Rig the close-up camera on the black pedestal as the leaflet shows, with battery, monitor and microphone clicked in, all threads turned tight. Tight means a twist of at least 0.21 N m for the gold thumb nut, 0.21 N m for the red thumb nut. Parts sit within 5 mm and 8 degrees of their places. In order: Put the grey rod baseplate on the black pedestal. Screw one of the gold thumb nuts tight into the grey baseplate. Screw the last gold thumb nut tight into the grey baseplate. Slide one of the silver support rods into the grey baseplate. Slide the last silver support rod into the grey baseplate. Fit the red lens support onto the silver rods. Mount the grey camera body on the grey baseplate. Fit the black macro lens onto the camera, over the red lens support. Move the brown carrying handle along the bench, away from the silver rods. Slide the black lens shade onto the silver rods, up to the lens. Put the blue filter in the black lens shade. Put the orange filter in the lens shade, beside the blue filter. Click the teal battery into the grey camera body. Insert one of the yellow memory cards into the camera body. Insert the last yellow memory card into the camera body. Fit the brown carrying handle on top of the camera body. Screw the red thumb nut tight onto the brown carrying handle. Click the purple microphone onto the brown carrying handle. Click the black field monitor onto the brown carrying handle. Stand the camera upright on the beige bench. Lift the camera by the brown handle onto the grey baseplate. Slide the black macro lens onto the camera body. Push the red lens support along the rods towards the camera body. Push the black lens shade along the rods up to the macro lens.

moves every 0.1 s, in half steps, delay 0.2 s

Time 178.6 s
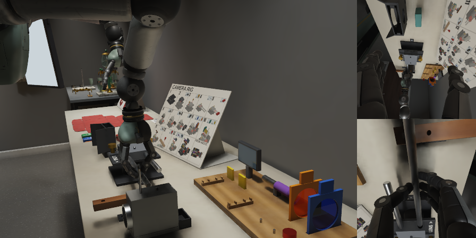C512 R471584473500600501406500466009t500485644i523511647m500511646r477512647e493478412 L447533590516588456594500534126t500576645i523426647m500426647r477426647e360451613

R497498501
R497500501
R496500502
R497498505
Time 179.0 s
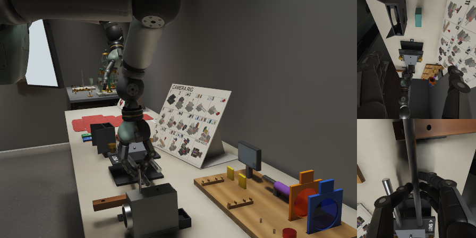C512 R470584475500600501406500466009t500485644i523511647m500511646r477512647e493478414 L447533590516588456594500534126t500576645i523426647m500426647r477426647e360451613

R497498505
R496498502
R497498501
hold
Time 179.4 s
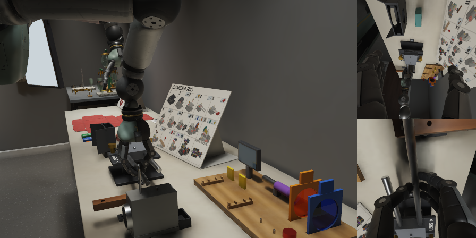C512 R470584476500600501406500466009t500485644i523511647m500511646r477512647e494478415 L447533590516588456594500534126t500576645i523426647m500426647r477426647e360451613

hold
hold
R493498508
R490498520
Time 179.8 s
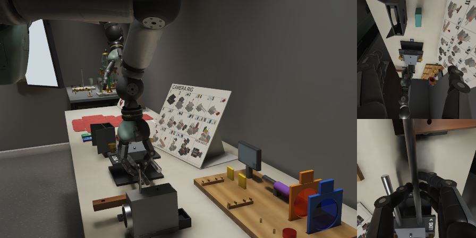C512 R470584476500600501406500466009t500485644i523511647m500511646r477512647e494478415 L447533590516588456594500534126t500576645i523426647m500426647r477426647e360451613

R486498531
R483498539
R482498541
R482498541
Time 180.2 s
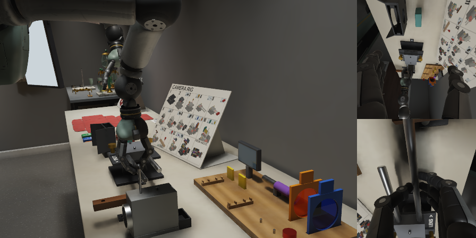C512 R467584484500600501406500466009t500485644i523511647m500511646r477512647e493479422 L447533590516588456594500534126t500576645i523426647m500426647r477426647e360451613

R482498541502500501500
R482498541
R487498534
R489498522
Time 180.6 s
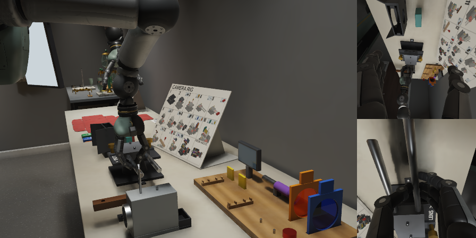C512 R464584493500600501406500466009t500485644i523511647m500511646r477512647e492481432 L447533590516588456594500534126t500576645i523426647m500426647r477426647e360451613

R494498510
hold
hold
hold
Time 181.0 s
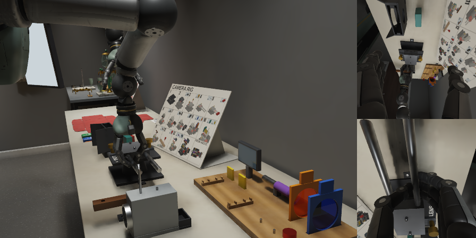C512 R463584495500600501406500466009t500485644i523511647m500511646r477512647e492481435 L447533589516588456594500534126t500576645i523426647m500426647r477426647e360451613

R498498499
hold
hold
hold
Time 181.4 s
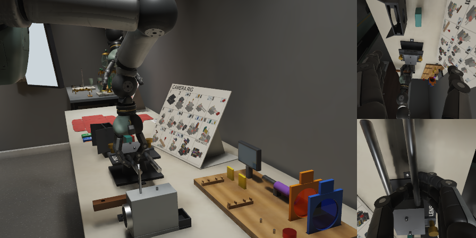C512 R463584495500600501406500466009t500485644i523511647m500511646r477512647e492481435 L447533590516588456594500534126t500576645i523426647m500426647r477426647e360451613

R496498502t500520491i500487494m500487494r500487495
R495498504t500508497i500495498m500495498r500495498
R495498504500500500500t500499500i500501500m500501500r500501500
hold
R498496503m500501500r500501500
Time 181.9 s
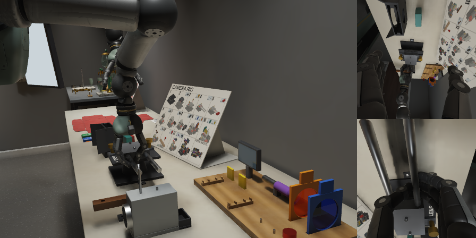C512 R463584496500600501406500466011t500484645i523512647m500512647r477512647e491482436 L447533590516588456594500534126t500576645i523426647m500426647r477426647e360451613

Rt500500499i500501500r500501500
R499494497t500498500i500502500m500502500r500502500
R499490495t500494500i500507500m500507500r500507500
R499476495t500492500i500508499m500508499r500508499
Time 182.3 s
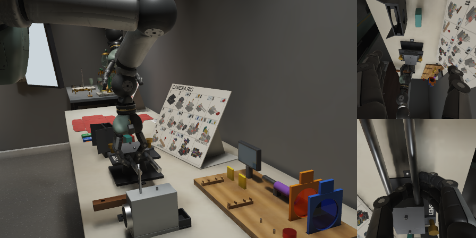C512 R462583497500600501406500466015t500482644i523514647m500514647r477515647e491481436 L447533590516588456594500534126t500576645i523426647m500426647r477426647e360451613

R499464497t500495500
R499462497m500503500r500503500e501464505
R498470496i500501500r500501500e501454510
R499482497e499470509
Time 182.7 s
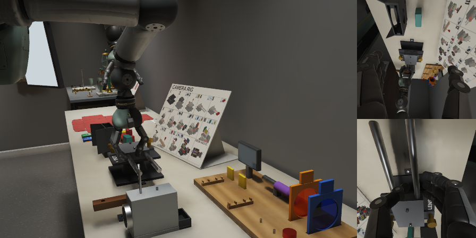C512 R462578496500600501406500466027t500476645i523521646m500521646r477521647e492476436 L447533590516588456594500534126t500576645i523426647m500426647r477426647e360451613

Re500492500
R499498497
hold
hold
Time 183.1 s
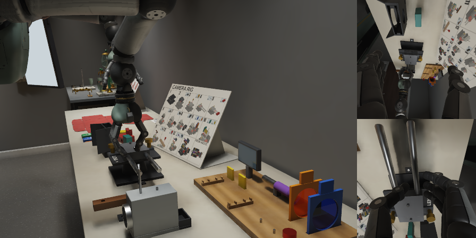C512 R462575496500600501406500466028t500476645i523521646m500521647r477522647e492472436 L447533590516588456594500534126t500576645i523426647m500426647r477426647e360451613

L497498498
L496498500500498500500
L496498502500496500500
L494498506501494503500
L490498508501492503500
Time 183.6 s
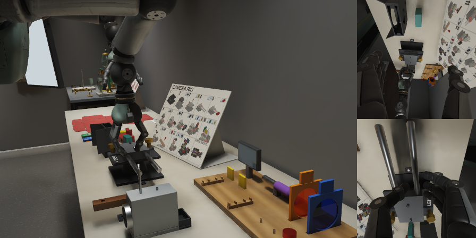C512 R462575496500600501406500466028t500476645i523521646m500521647r477522647e492472436 L446533590517588456593500536126t500576645i523426647m500426647r477426647e360451614

L489498510501490503500e492494498
L488500512501488503500e492494498
L487500513501486503500e492498498
L485502517500484504500e489500498
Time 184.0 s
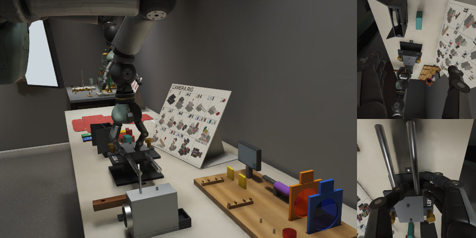C512 R462575496500600501406500466028t500476645i523521646m500521647r477522647e492472436 L445533593518589457591502541126t500576645i523426647m500426647r477426647e357451613

L484502518500484504500e487502499
L482502517500482504500e485500498
L482504517499480506500e484504500
L481506516499478506500e485504498
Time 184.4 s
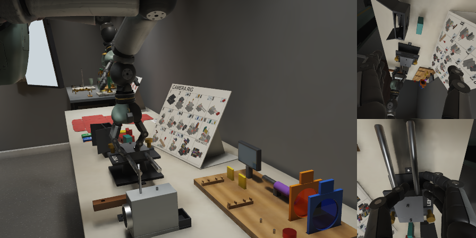C512 R462575496500600501406500466028t500476645i523521646m500521647r477522647e492472436 L442534597520589459585505552126t500576645i523426647m500426647r477426647e353453613

L481508516497478505500e482508499
L481508516497478505500e482510499
L480510514496476507500e485510498
L479512511495476509500e487512499
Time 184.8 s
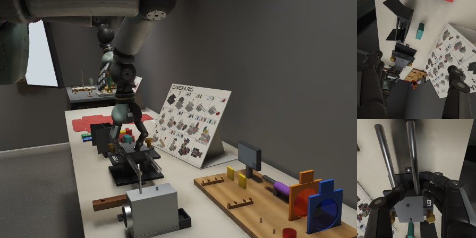C512 R462575496500600501406500466028t500476645i523521646m500521647r477522647e492472436 L438536602523589461575509565126t500576645i523426647m500426647r477426647e348456613

L481514507493474508500e485512498
L484518504493474508500e487516499
L485518502493476508500e488522500
L487520499493476508500e488522500
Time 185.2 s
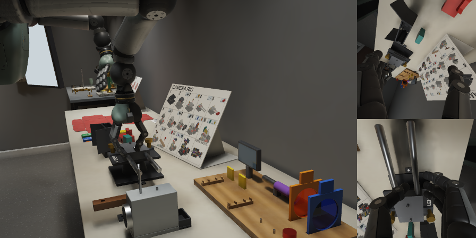C512 R462575496500600501406500466028t500476645i523521646m500521647r477522647e492472436 L435539605526588461560517578126t500576645i523426647m500426647r477426647e344460612

L488522493490476508500e494528499
L490522489489478510500e496532502
L495522485489478510500e501540503
L501524482491480511500
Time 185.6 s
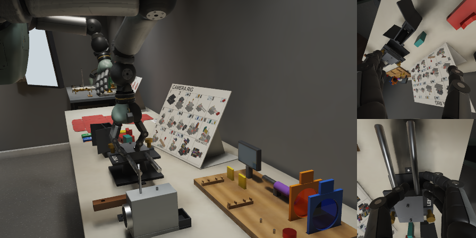C512 R462575496500600501406500466028t500476645i523521646m500521647r477522647e492473436 L433544606528587460544526586126t500576645i523426647m500426647r477426647e342464612

L505524480491480511500
L505524477491480511500
L509520477491482511500
L513520475491484511500e520540505
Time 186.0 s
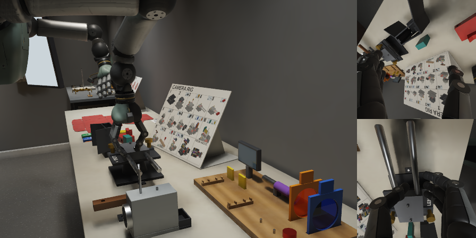C512 R462575496500600501406500466028t500476645i523521646m500521647r477522647e492472436 L433550602528586458526536590126t500576645i523426647m500426647r477426647e343471613

L514520473493486512500e523526505
L517516473496486511500e528518508
L518514474496486514500e534518506
L518512474496488514500e536516506
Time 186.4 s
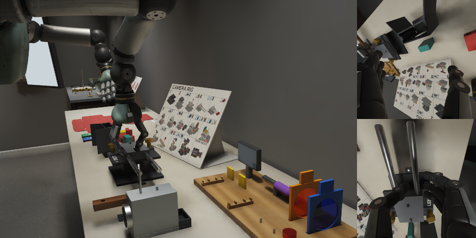C512 R462575496500600501406500466028t500476645i523521646m500521647r477522647e492472436 L436555598526586455512543589126t500576645i523426647m500426647r477426647e348477614

L519510476499490513500e537514504
L517508480502490513500e536506506
L516508482502490513500e538498507
L517502484503490514500e540500503
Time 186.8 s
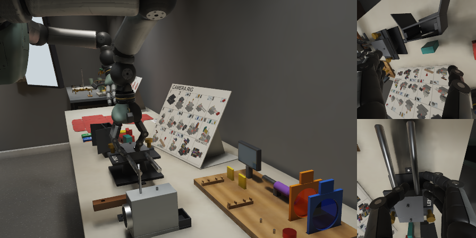C512 R462575496500600501406500466028t500476645i523521646m500521647r477522647e492472436 L441558593521587456499546589126t500576645i523426647m500426647r477426647e355479615

L513500489506490513500e539492505
L511502493506490513500e539486505
L513496498509490512500e535488500
L511494502511490513500e536484498
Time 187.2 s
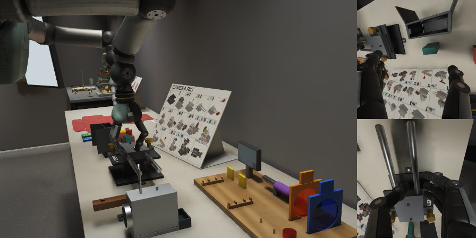C512 R462576496500600501406500466028t500476645i523521646m500521647r477522647e492473436 L444560590515590459487543590126t500576645i523426647m500426647r477426647e363477616

L509494505512490512500e533480499
L508492510513488510500e529478499
L506490513513488510500e529476499
L502486515513490510500e528470500
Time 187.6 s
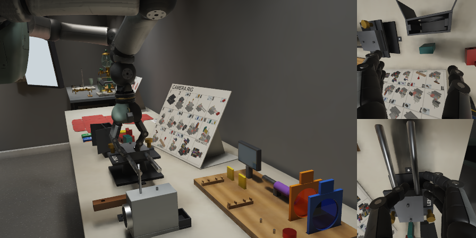C512 R462576496500600501406500466028t500476645i523521646m500521647r477522647e492473436 L447559592510594467476534591126t500576645i523426647m500426647r477426647e369473616

L502486520514490508500e524470498
L501486522515488507500e520470498
L500484523515488507500e521470496
L500482523515488507500e518470497
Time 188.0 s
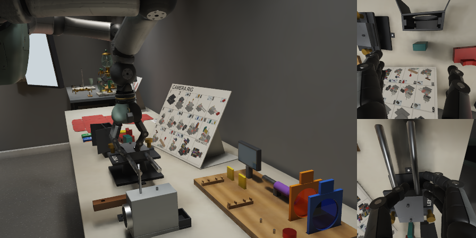C512 R462576496500600501406500466028t500476645i523521646m500521647r477522647e492472436 L448557596506597477466524591126t500576645i523426647m500426647r477426647e373466616

L497482524513490506500e514474497
L497482524513490506500e514476497
L495484523511490504500e515474495
L497484521511490504500e512474496
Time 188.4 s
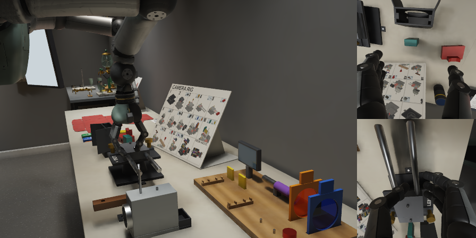C512 R462575496500600501406500466028t500476645i523521646m500521647r477522647e492472436 L448554602503599487458513590126t500576645i523426647m500426647r477426647e376460615

L496482519511492502500e510476495
L494484517511492502500e508478495
L495486516508492502500
L497488512506494501500
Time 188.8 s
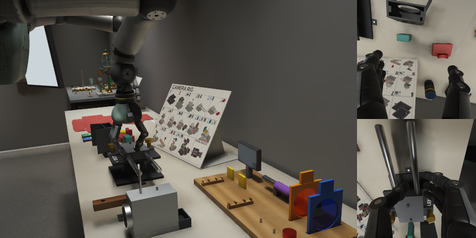C512 R462575496500600501406500466028t500476645i523521646m500521647r477522647e492472436 L447551607501600495451505587126t500576645i523426647m500426647r477426647e376455614

L497490510506496501500
L496490507e509490496
L496494502502498501500e507488497
L498496499
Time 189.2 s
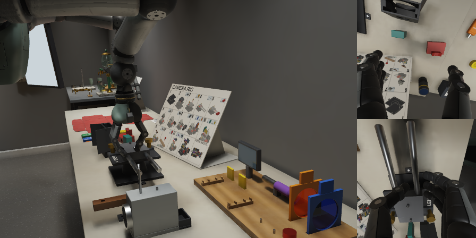C512 R462575496500600501406500466028t500476645i523521646m500521647r477522647e492472436 L446549611500600499448501585126t500576645i523426647m500426647r477426647e377454614

hold
hold
hold
hold
L499496495
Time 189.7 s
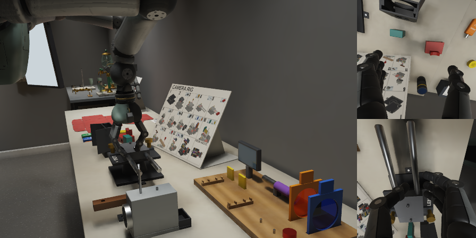C512 R462575496500600501406500466028t500476645i523521646m500521647r477522647e492472436 L446548611500600499447500585126t500576645i523426647m500426647r477426647e377453613

L500496493
hold
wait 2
R499496497t500496500i500505500m500504500r500504500 L495510504501500498500t500498501i500501501m500501501r500501501
R499494497t500493500i500508500m500508500r500508500 L489524510503500495500t500491504i500505502m500505502r500505502
